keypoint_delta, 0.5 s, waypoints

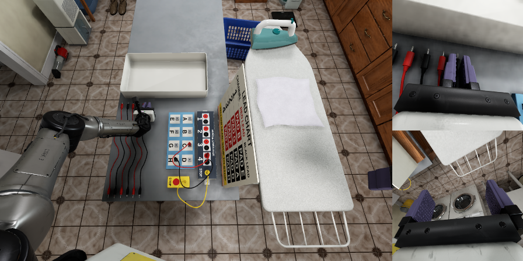R 416 372 19, 0 100 0, 96 0 -30, 94. L -258 827 459, -1 45 89, 100 0 1, 10. Head 17 69. Camera 849, 0 93 36, 100 0 0

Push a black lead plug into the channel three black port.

R500500500 L520442495485522486506524485 E501500
